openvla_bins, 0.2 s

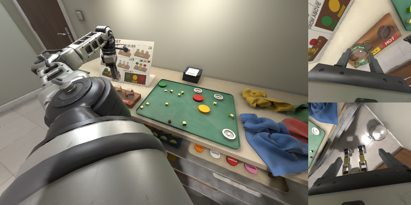R 367 138 30, 0 75 66, 46 59 -66, 110. L -231 -167 644, 1 75 66, 16 65 -74, 52. Base. Head 63 42. Camera 439, 0 -75 -67

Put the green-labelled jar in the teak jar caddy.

128 128 128 128 128 128 255 90 140 139 126 115 117 104 128 128 128 128 128
